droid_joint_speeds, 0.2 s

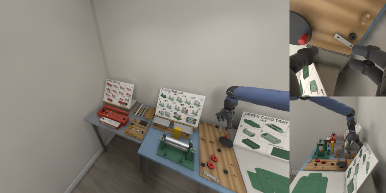R joints 97 31 -119 72 -68 -3 113, 965 -369 132, 16 -22 -96, 94 34 8, 65, tips 0 -52 177, 15 36 165, -15 34 162. Torso joints 794. Base. Camera 140 31 829, 75 35 -56, 42 -91 -1

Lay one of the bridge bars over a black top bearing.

[0.03, 0.02, -0.06, 0.01, 0.13, 0.09, -0.69, 0.70, 0.000, 0.042, -0.055, 0.000, -0.033, -0.001, 0.000, -0.023, -0.001, 0.000, 0.000, 0.000, 0.00]
